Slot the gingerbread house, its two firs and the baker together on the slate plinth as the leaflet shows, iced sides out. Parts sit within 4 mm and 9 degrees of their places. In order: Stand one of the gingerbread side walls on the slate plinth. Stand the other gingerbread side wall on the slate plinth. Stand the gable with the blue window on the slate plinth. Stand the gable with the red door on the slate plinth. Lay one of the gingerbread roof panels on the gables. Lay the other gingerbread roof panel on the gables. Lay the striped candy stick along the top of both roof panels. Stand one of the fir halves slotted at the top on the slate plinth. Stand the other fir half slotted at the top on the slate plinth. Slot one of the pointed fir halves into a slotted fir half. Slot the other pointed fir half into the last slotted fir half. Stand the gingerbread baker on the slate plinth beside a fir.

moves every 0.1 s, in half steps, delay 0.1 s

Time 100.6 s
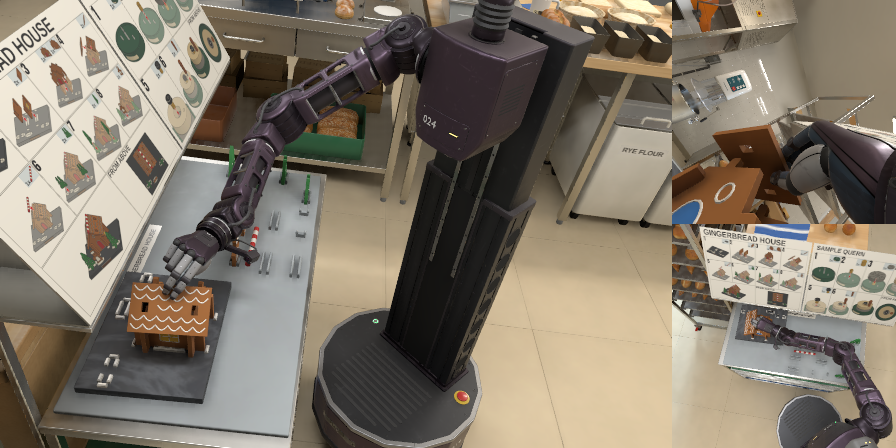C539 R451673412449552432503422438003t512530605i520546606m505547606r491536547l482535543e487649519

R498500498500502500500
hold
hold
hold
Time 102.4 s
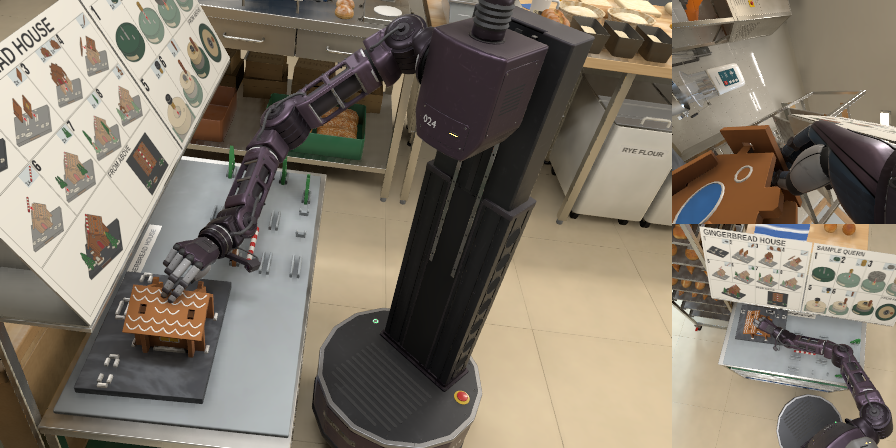C539 R450677414447550432500419441004t512530605i520547606m505546606r491536547l482535543e489651519

hold
R498500500
R494500501
hold
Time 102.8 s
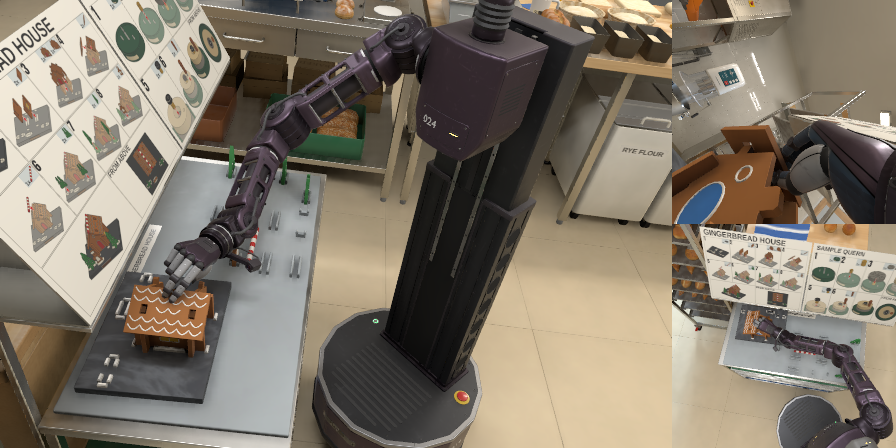C539 R450677414447550432500419441004t512530605i520547606m505546606r491536547l482535543e489651519

hold
R504500500
R506500501
hold
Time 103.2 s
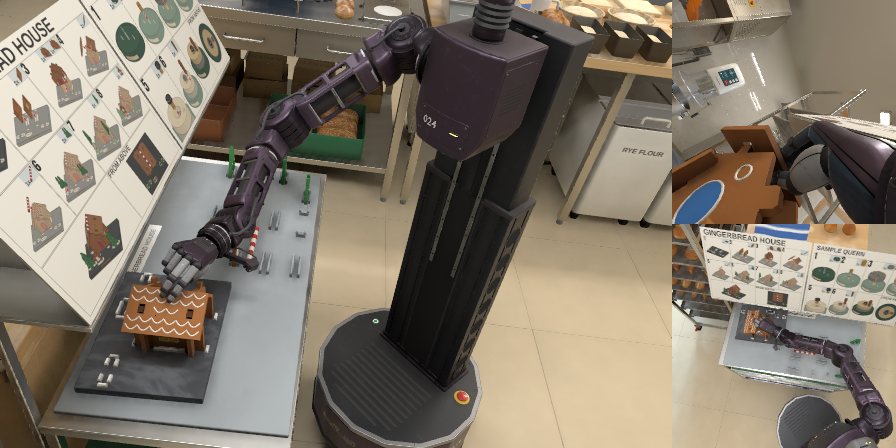C539 R449677414447550432500419441004t512530605i520547606m505546606r491536547l482535543e489651519

hold
hold
R502496496
R503492494
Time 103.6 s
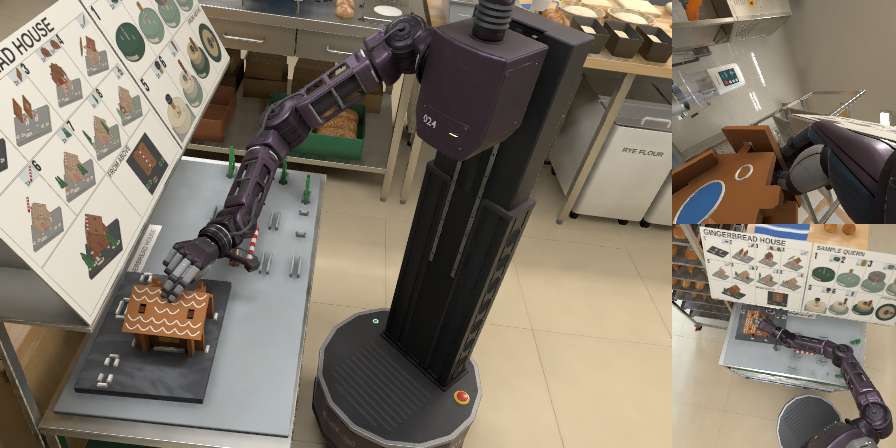C539 R450677414447550432500419441004t512530605i520547606m505546606r491536547l482535543e489651519

hold
R504494498
hold
hold
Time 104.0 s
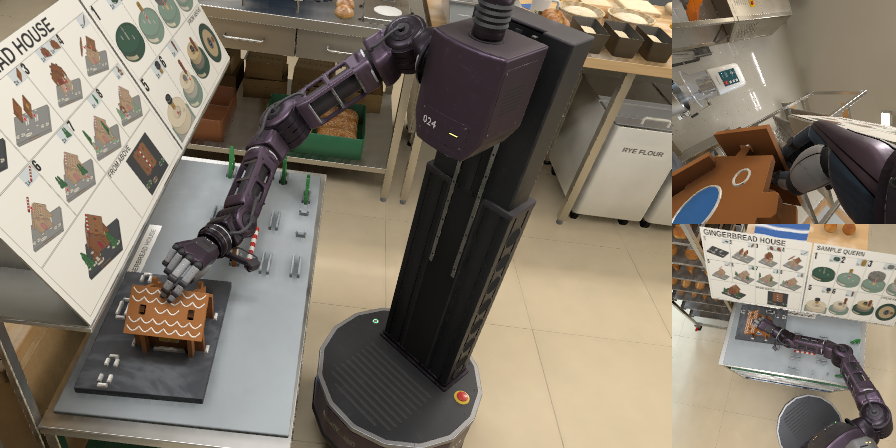C539 R450676413447550432500420440003t512530605i519547606m505546606r491536547l482535543e489651519

hold
hold
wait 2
R504496500
hold
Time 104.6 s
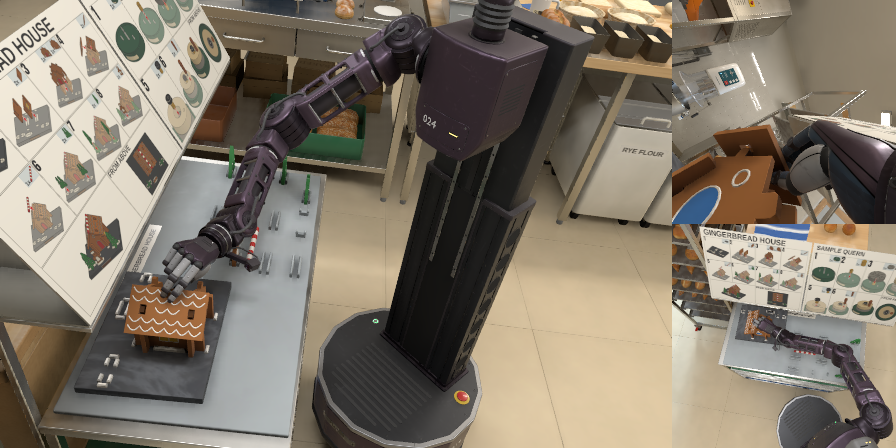C539 R450676413447550432500420441003t512530605i519547606m505546606r491536547l482535543e489651519

hold
R502498500
hold
R502496498
R502494496
R502492496
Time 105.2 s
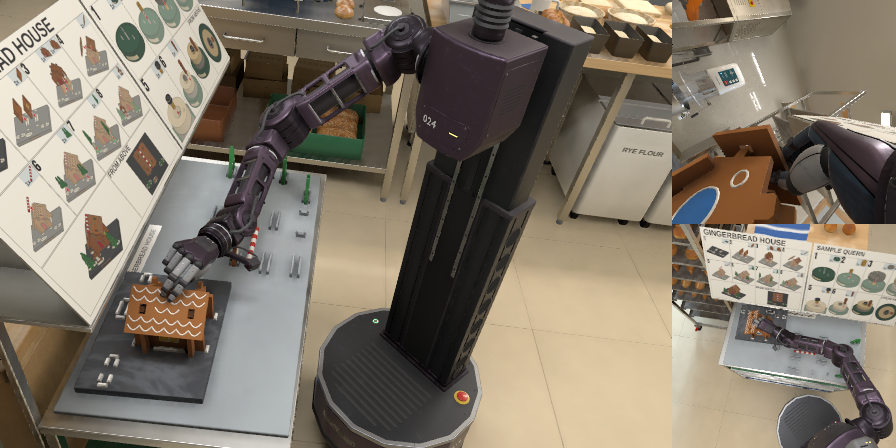C539 R450676413447550432500420441003t512530605i519547606m505547606r491536547l482535543e489651519

R502492496
R502494498500498500500
hold
hold
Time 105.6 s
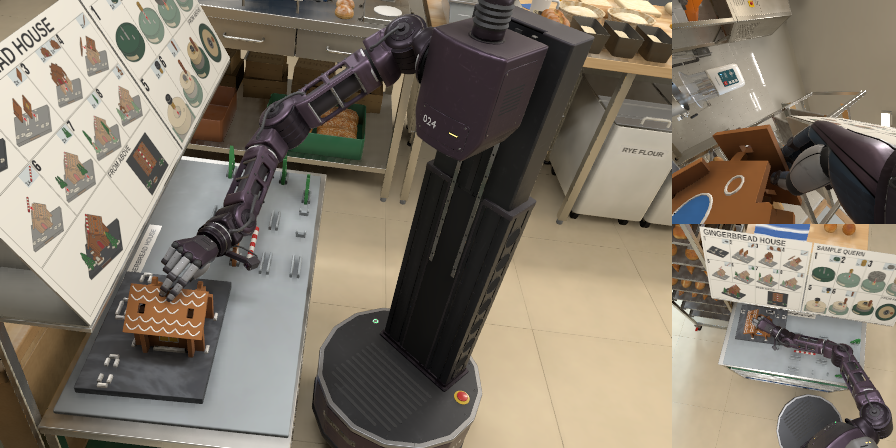C539 R450675413447550432500420441003t512530605i519547606m505547606r491536547l482535543e488650518

hold
hold
R504500498500502500500
R502502500
R502504500
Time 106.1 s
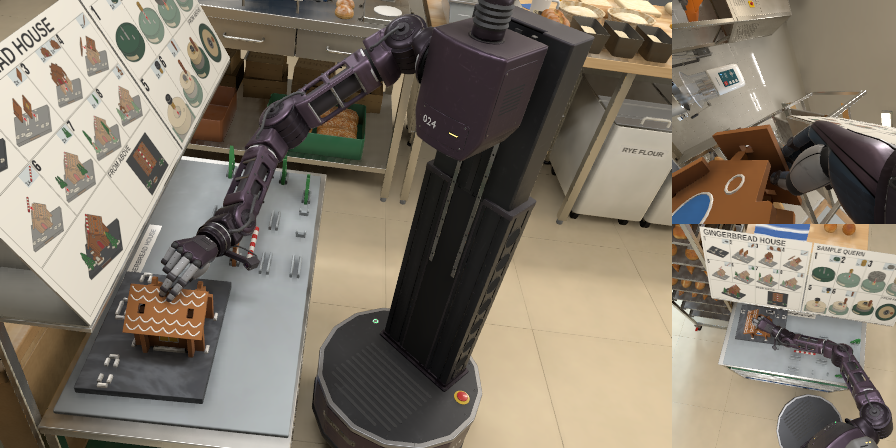C539 R450675413447550432500420441003t512530605i519547606m505547606r491536547l482535543e489651518

R502504504
R503506506
R503506508
R503506506
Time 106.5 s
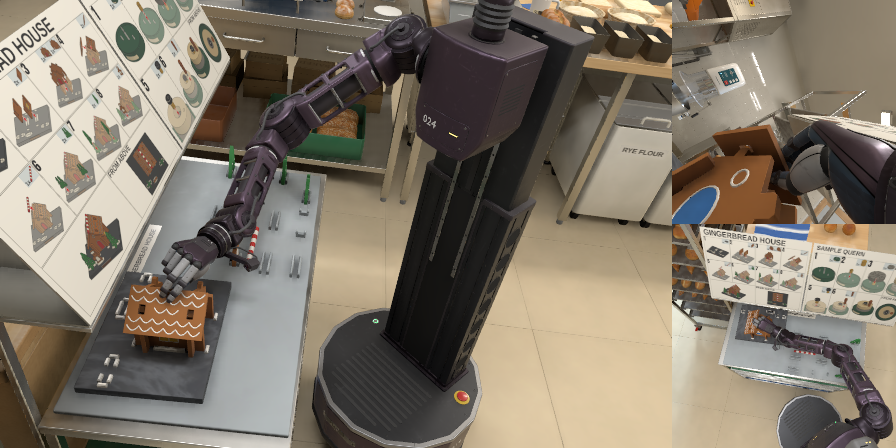C539 R449677414447550432500420440003t511530605i519546606m505547606r491536547l482535543e489651519

R504504504
Ri500496498
hold
hold
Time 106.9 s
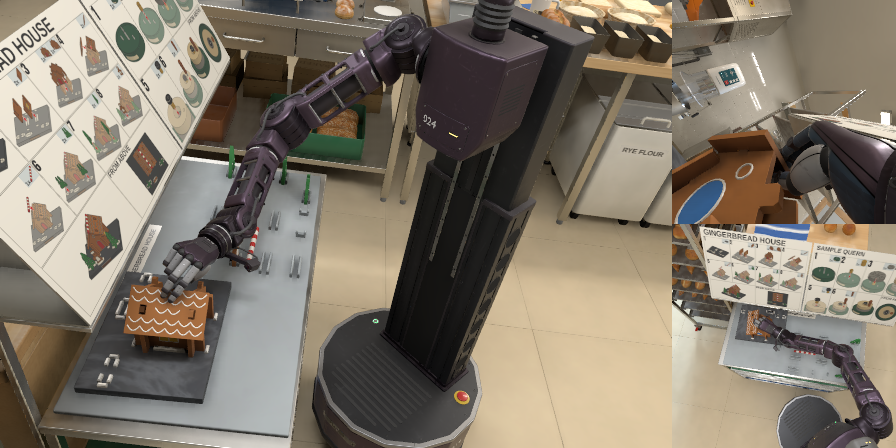C539 R450677414447550432500420441003t511531605i520546605m505547606r491536547l482535543e489651519

R504502502501506494500
R504504502501512490500
R506506505501512492500
Rt502511496m500491496
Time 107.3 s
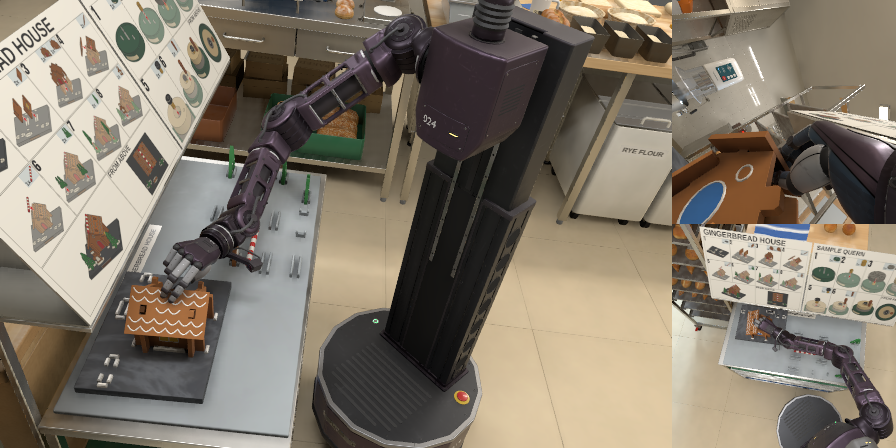C539 R450677414446553435494420441004t511531605i520547605m505548606r491536547l482535543e490653519

R504506504
hold
hold
R502496496
R503490492t503509497i498494498
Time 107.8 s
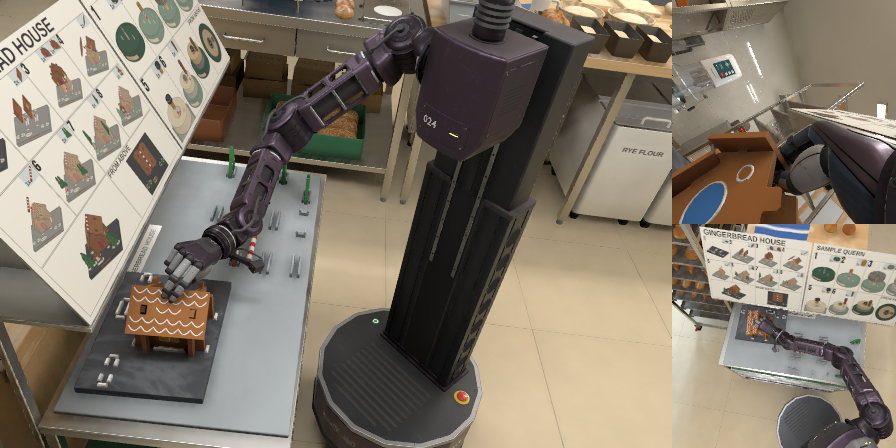C539 R450678415445553436493420441003t511532604i521547605m506549607r491536547l482535543e490653519

R503484488m498489495
R505484490t503511496i499496499e495490493
R505490492e494492495
Rt502512496m500493497
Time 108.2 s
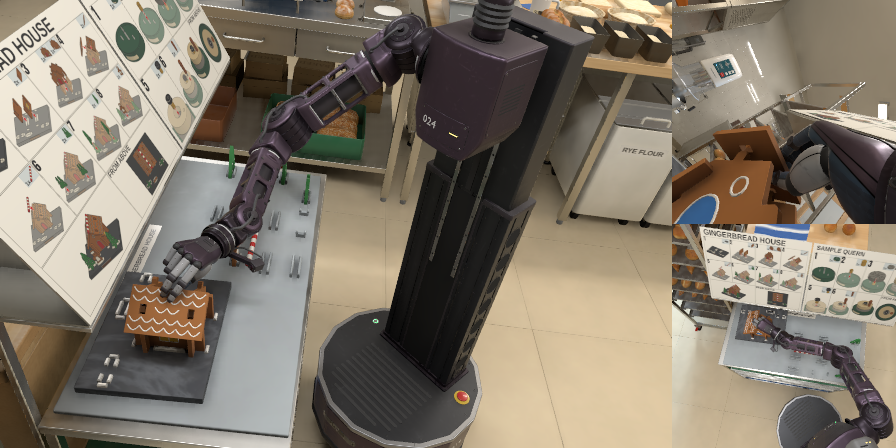C539 R450675413445553436493420440003t512530604i520547605m505546606r491536547l482535543e490652518

hold
hold
R502498500506496505500
R500500500509492507500
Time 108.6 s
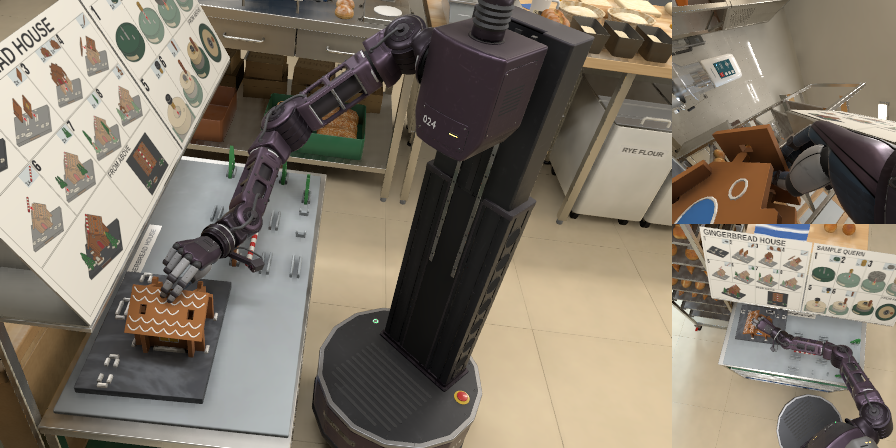C539 R450676413445553436494421440004t512530604i520547606m506547606r491536547l482535543e489652518

R500502504507492507500m499492496
R499506506
R501506508
R503506506
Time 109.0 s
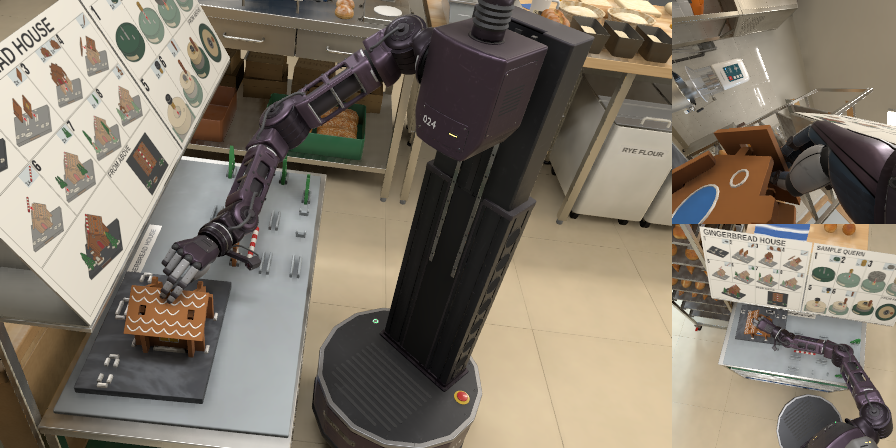C539 R449676414446554436498422437004t513530605i520547606m506546606r491536547l482535543e489651519

hold
hold
hold
R504502500
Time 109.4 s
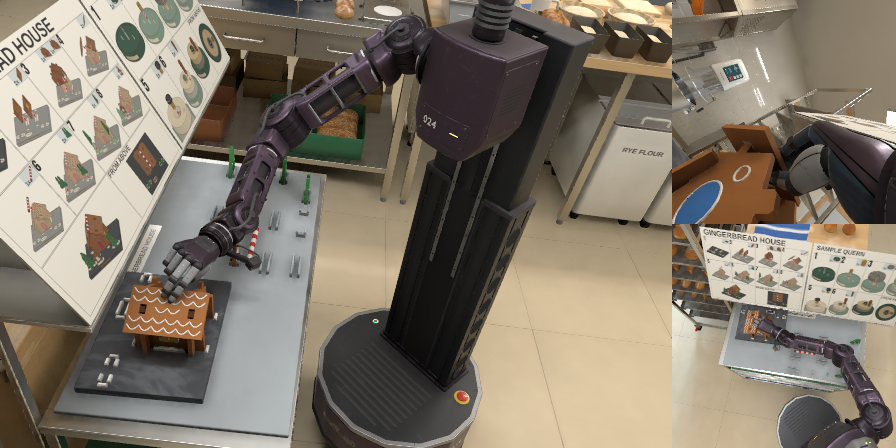C539 R450677414446554435498422437004t513530605i520547606m506546606r491536547l482535543e489651519

R508502501
hold
R504500500
R498500500
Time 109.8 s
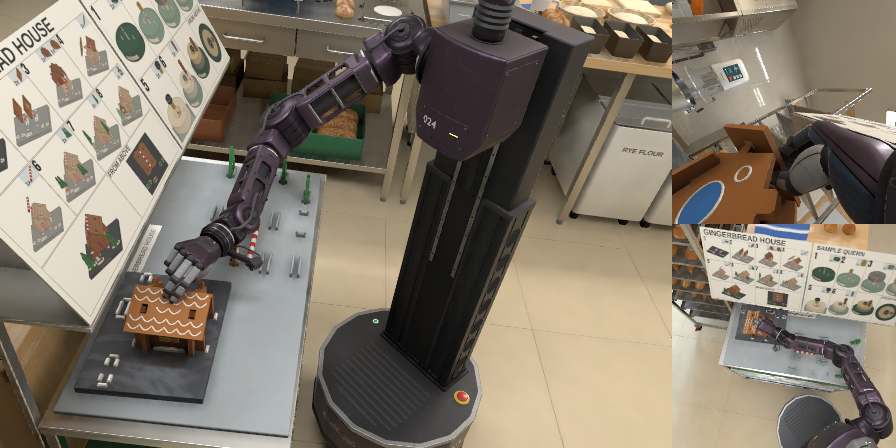C539 R450677414446554435498422437004t514530605i520548606m506546606r491536547l482535543e489652520

R492500501
hold
Rt499512496i499494498m499494497
R504500500
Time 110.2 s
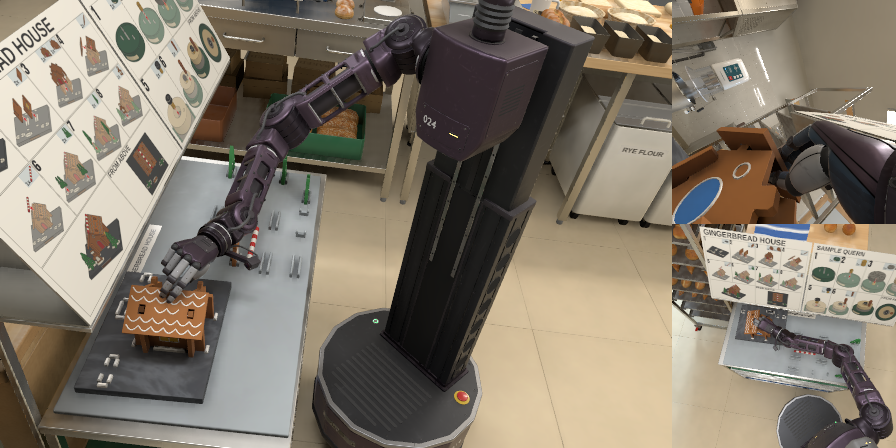C539 R449677414446554436498422437004t513530605i520546605m506546606r491536547l482535543e489651519

R506498499
hold
R506496499
hold
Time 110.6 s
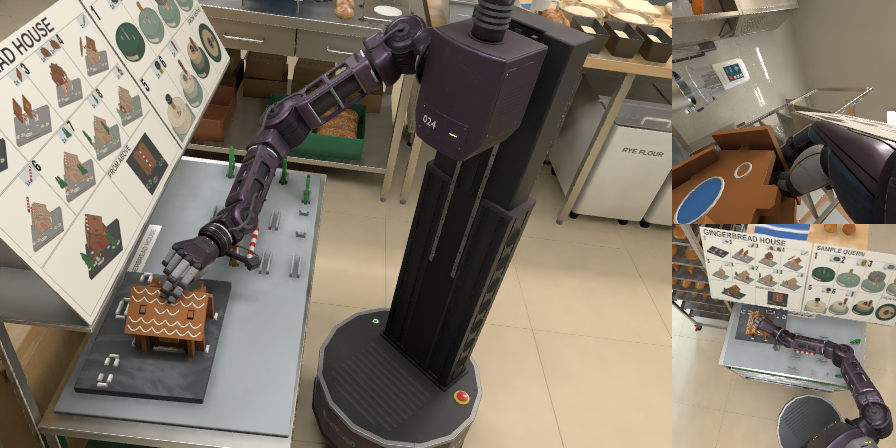C539 R449677414446554436498423437003t512530605i521546605m505546606r491536547l482535543e489651519

hold
hold
R502500502496500500500
R502504502494502499500
R504506504494502501500
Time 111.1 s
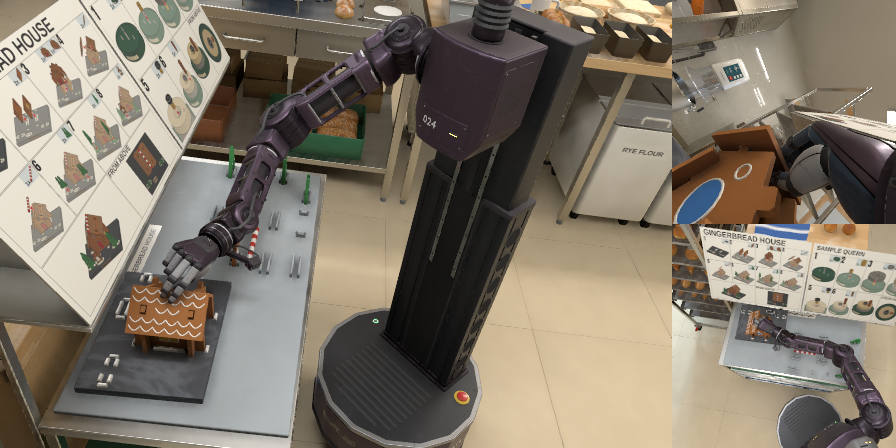C539 R449677414446554435498422437003t512530605i521546605m505546606r491536547l482535543e489652519

R504504504
hold
R502500500
Rt502512496
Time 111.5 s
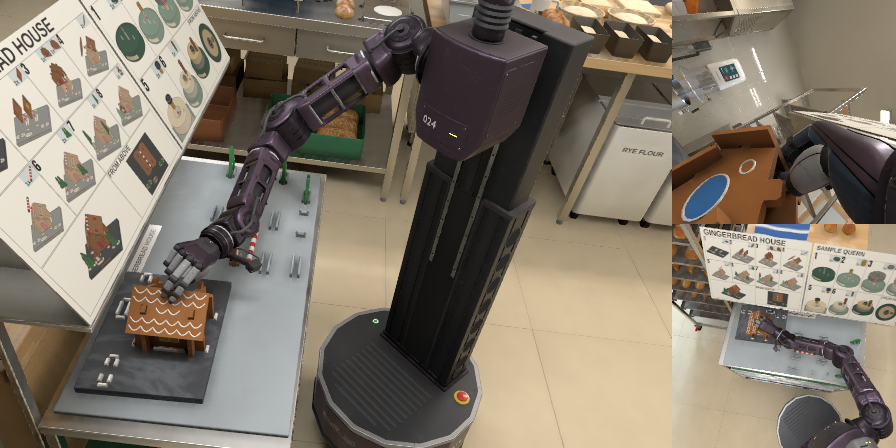C539 R449678415445552434498420440003t512530605i521546605m505546606r491536547l482535543e489653520

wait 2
Rt501506498i499498499m500496498
Rt499500500i500499500m500499500
Rt500498500i500502500m500502500
Rt500496500i500504500m500504500
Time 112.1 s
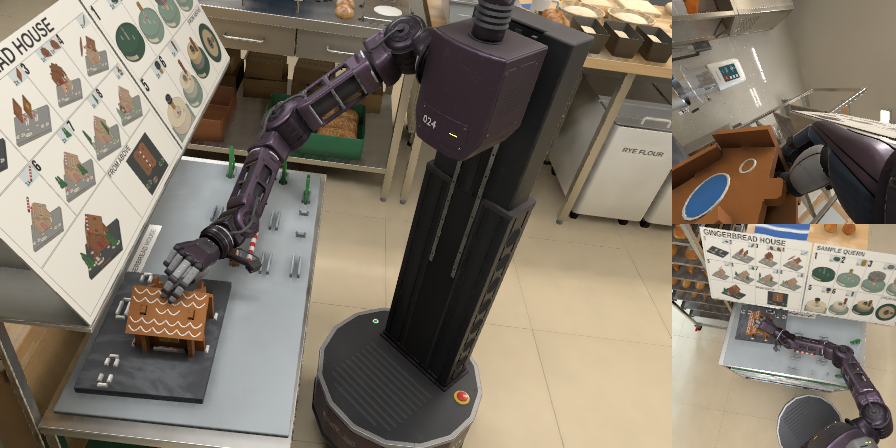C539 R449678415445551434498420440005t512529605i521547606m505547606r491536547l482535543e489653519

Rt500493499i501509499m500509499r500500501l500500501
Rt501494500i500507500r501497503l501498502
Rt501498500m500504500r500498505l500498504
Rm500501500r500499503l500499503
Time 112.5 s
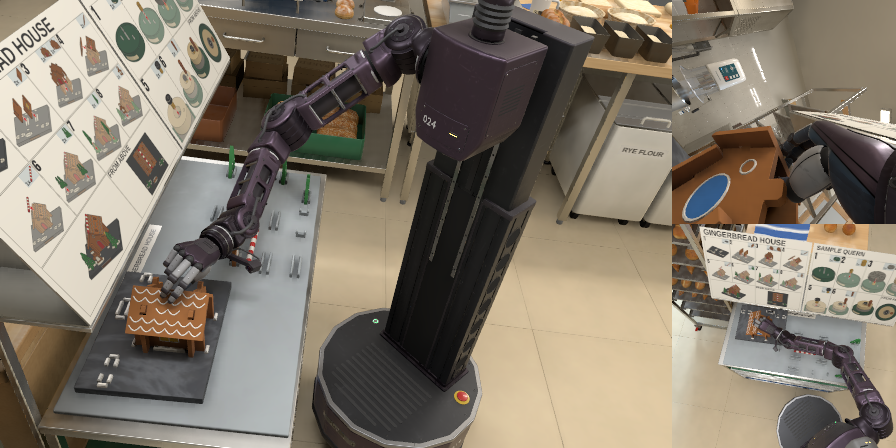C539 R449678415445552434498420440018t512523604i521553605m505554605r491535548l482535544e489653519

R507494507i499500500r500500502l500500502
R516484516r500500502l500501503
R523474527502500500500
R525466533506502503500r500500502l500500501
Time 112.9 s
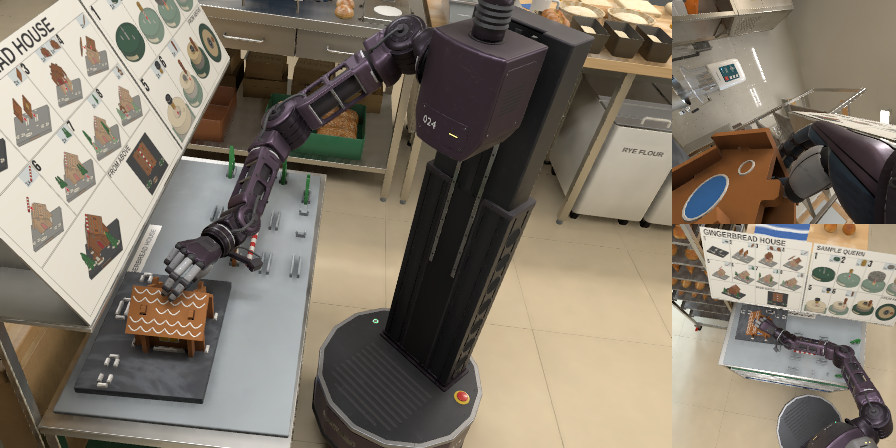C539 R450677416445552434498420439018t513524605i520555605m505555605r492534552l482533547e489653522

R519470532513506505500t500495500i500505500m500505500r500500502l500500501
R511482527521512506500
R505496525527518509500r500500502
R503508525531522509500l501499501
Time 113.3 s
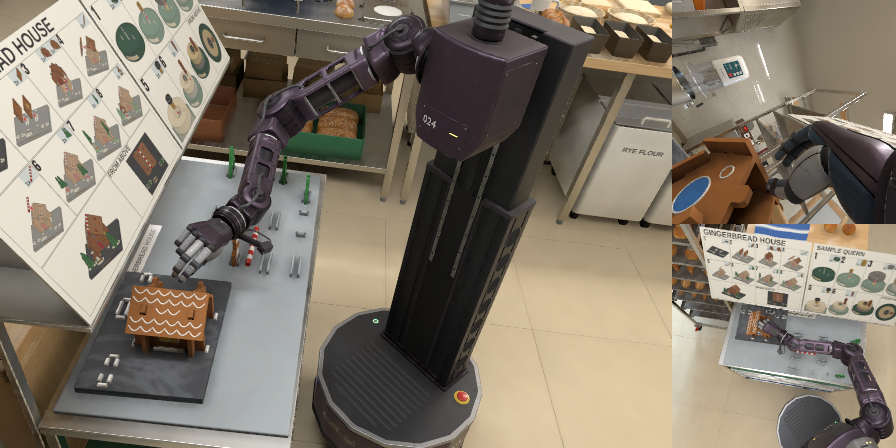C539 R453672423440556443496427432026t513520605i520559605m505559605r492534554l481534549e485648530

R503512526533524512500
R503514526533524512500
R499514524533522512500e490476485
R497514524535520510500
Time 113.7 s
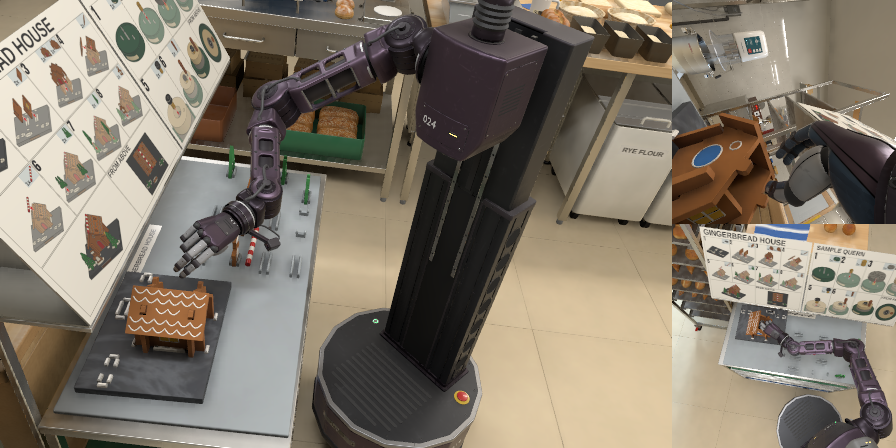C539 R453675429429561465490442419028t513519605i520560605m505560605r492534556l482533550e482644528

R493516523535520510500
R491518523537520510500
R486520523537518510500
R482522522537516508500
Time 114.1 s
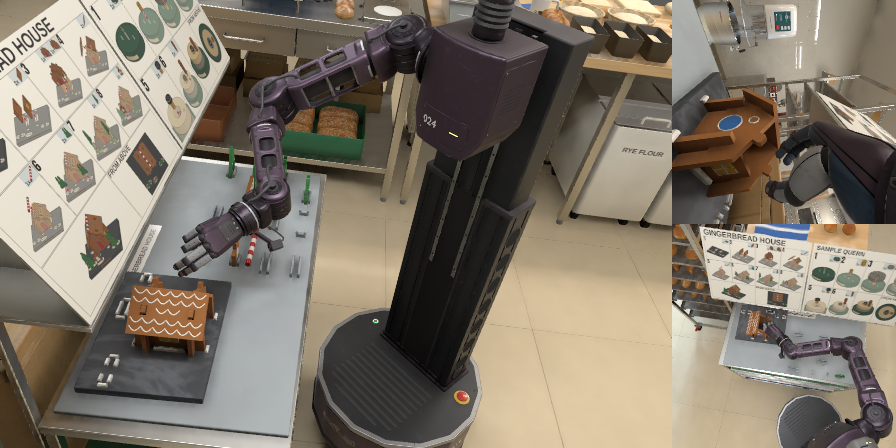C539 R451678434422562487483459411028t513519605i520560605m505560605r492534556l482533550e482642526

R484518518529512507500
R491508509
hold
hold
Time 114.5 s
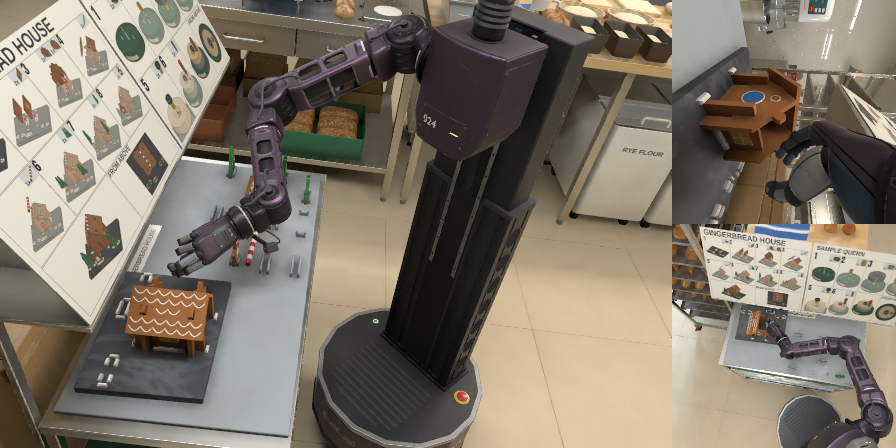C539 R448681438419559505477475406028t513519605i520560605m505560605r492534556l482533550e482641522

hold
B500501498
B501506493
B502513486
B503520478
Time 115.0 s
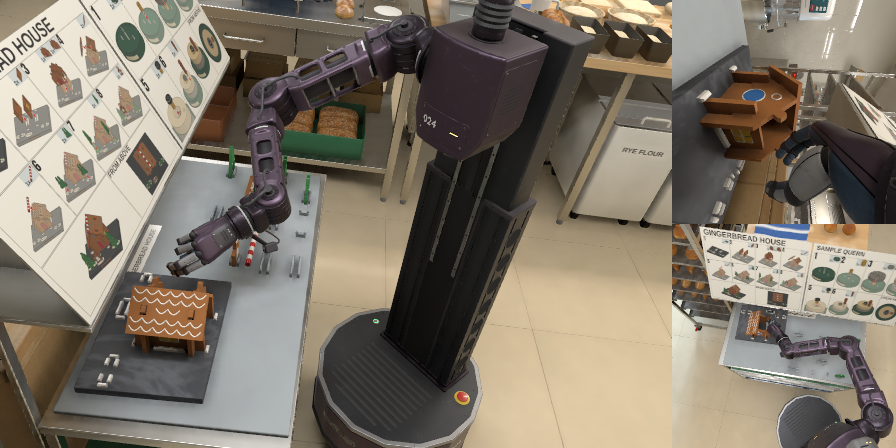C539 R447682439419559506475475406028t513519605i520560605m505560605r492534556l482533550e483641522

B504527470
B505533463
B507540456
B508545450
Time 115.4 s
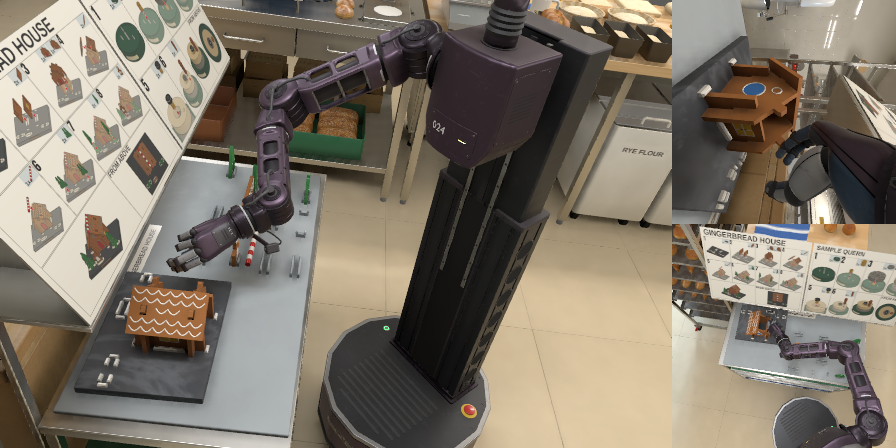C539 R448681441420559512468475408028t513519605i520560605m505560605r492534556l482533550e489641522

B509551443
B510555438
B511560433
B512563428
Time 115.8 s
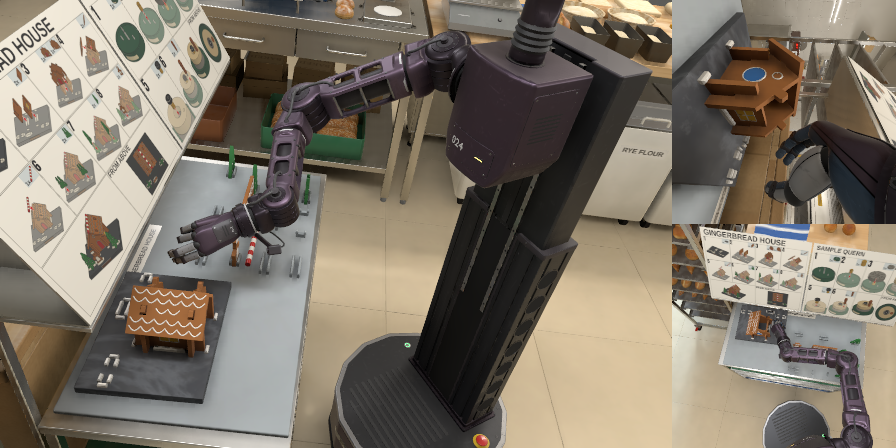C539 R448681447423559524454475415028t513519605i520560605m505560605r492534556l482533550e501641520

R502500498 B514567424
B515570421
B515572420
B515574417
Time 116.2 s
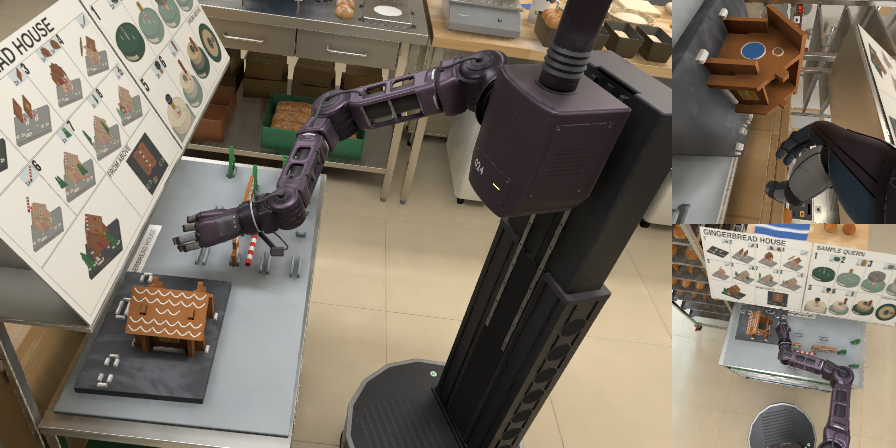C539 R450681455431559542435475428028t513519605i520560605m505560605r492534556l482533550e521641512

B515574416
B515575415
B515574416
B515572418
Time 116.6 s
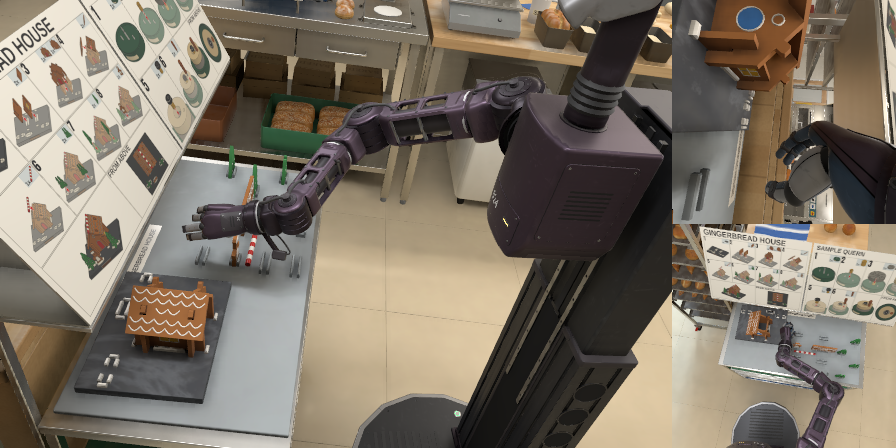C539 R453681462442559556421475444028t513519605i520560605m505560605r492534556l482533550e533641504

B515572419
B514568424
B513566426
B512562429
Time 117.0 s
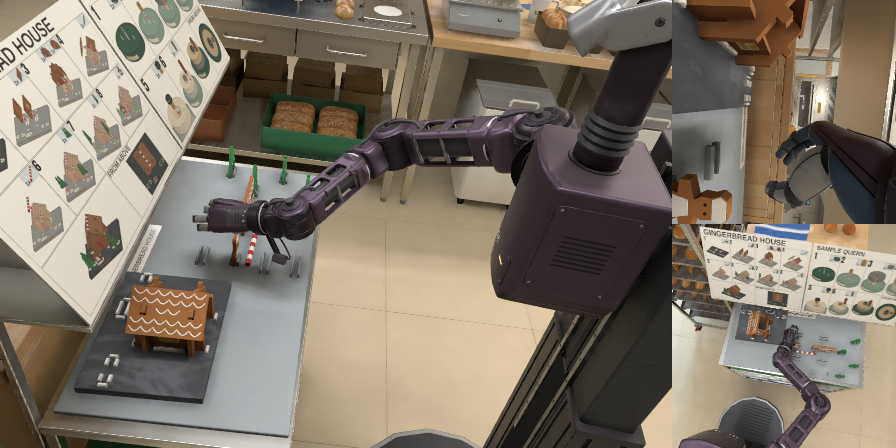C539 R459681469458559569409475466028t513519605i520560605m505560605r492534556l482533550e549641488

B511558434
B510553441
B509549445
B507543452
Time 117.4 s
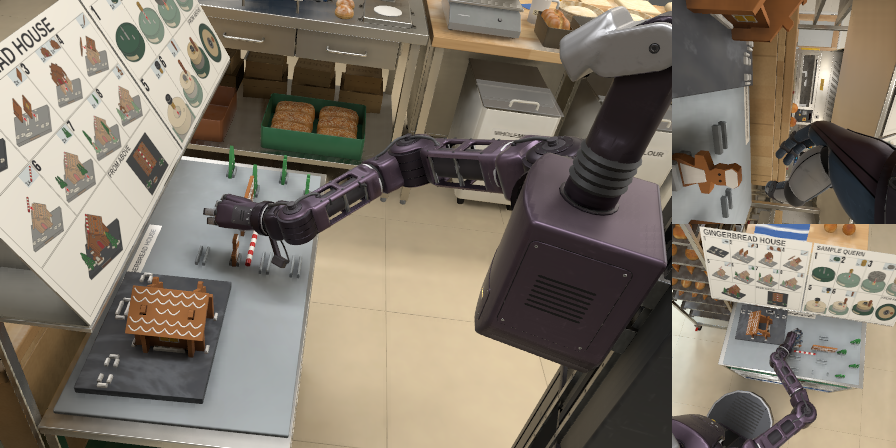C539 R464681474472559576404475484028t513519605i520560605m505560605r492534556l482533550e555641475

B506537459
B505530466
B504523473
B502517481
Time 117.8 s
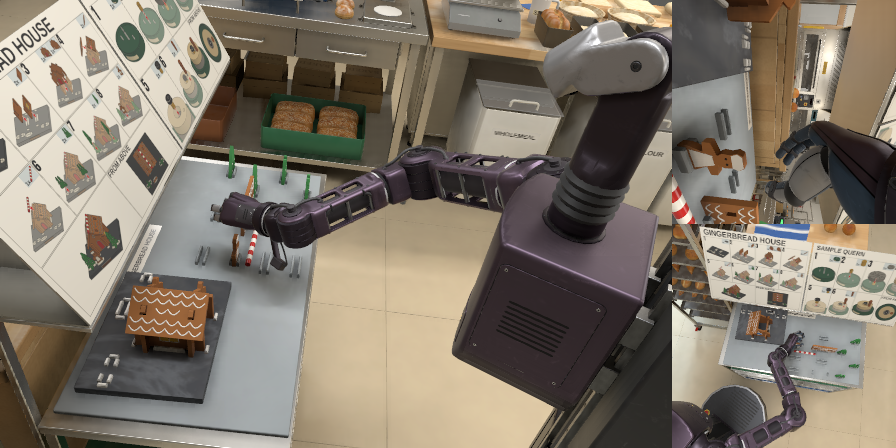C539 R467681475481559579403475495028t513519605i520560605m505560605r492534556l482533550e558641468

B501511489
hold
hold
hold
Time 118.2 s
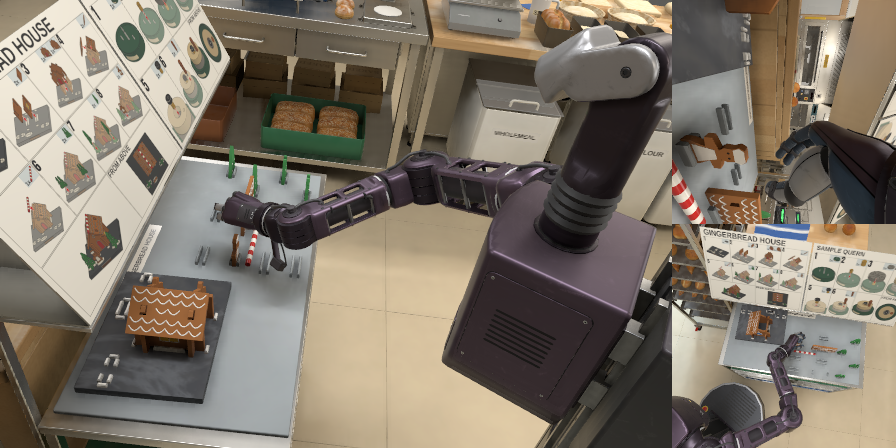C539 R468681476483559579403475498028t513519605i520560605m505560605r492534556l482533550e559641466

hold
hold
R499514508505504488500
R500530520513508477500
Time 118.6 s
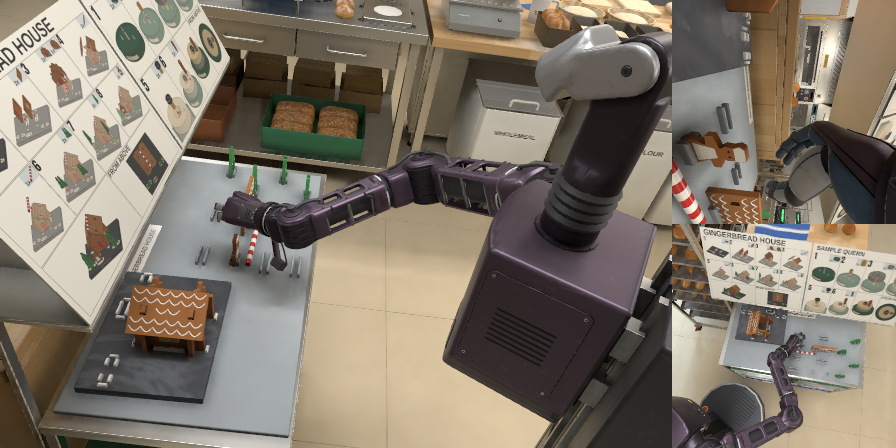C539 R468682476483559579403476498028t513519605i520560605m505560605r492534556l482533550e558641466

R501542530515512469500
R501542530515510471500
R501534524513508477500
R500524514508506483500
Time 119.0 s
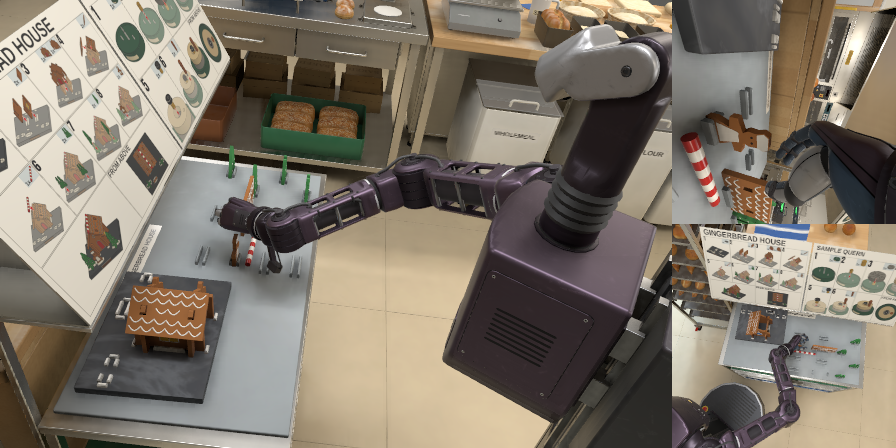C539 R469689482499553585400494503028t513519605i520560605m505560605r492534556l482533550e552642462

R501512506505504490500
R502504502
hold
hold
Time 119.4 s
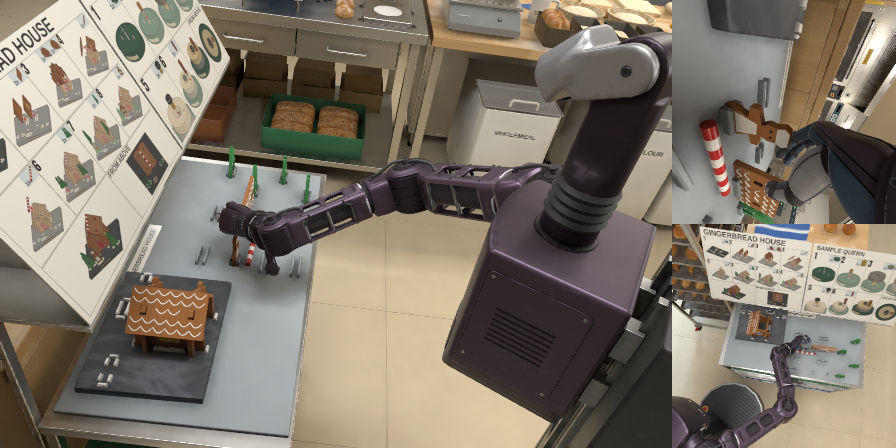C539 R469692484504550587400500505028t513519605i520560605m505560605r492534556l482533550e551642460

R501504506t500506500i500495500m500495500
R502510516
R501516526t500505500i500495500m500495500
R501516528t500505499m500498499
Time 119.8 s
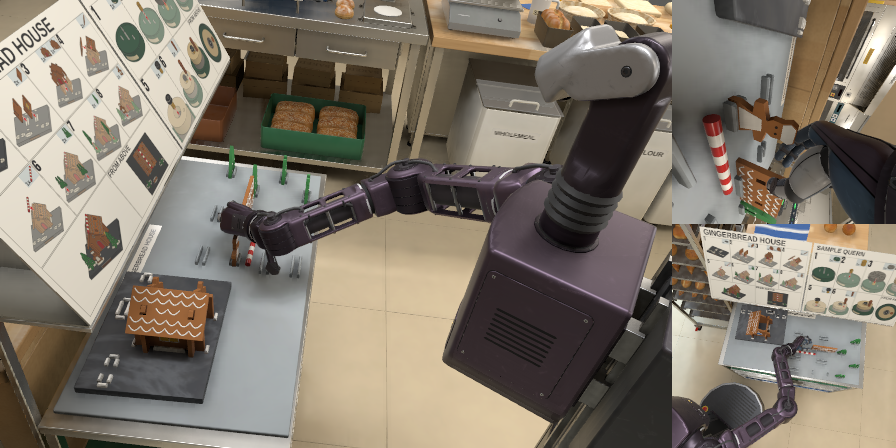C539 R469694487504550587400500505018t513524605i520555605m505555605r492534556l482533550e551643460

R501514524t500500499i500499500m500499500
R502510518t500499500
hold
Rt500499501
